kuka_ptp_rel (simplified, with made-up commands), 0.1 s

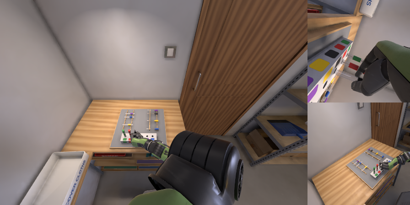R joints -28 19 110 -4 -64, 429 -268 105, 81 -52 -27, 54 84 -1, 2, tips 15 35 124, 16 60 125, 7 44 72, -10 41 64. Torso joints 800. Base. Head -51 44. Camera 102 -64 759, 45 -56 -69, -78 -63 0

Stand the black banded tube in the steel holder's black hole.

PTP_REL {A1 0.16, A2 -0.28, A3 -0.90, A4 0.75, A5 -0.25}
GRIP(0.0)
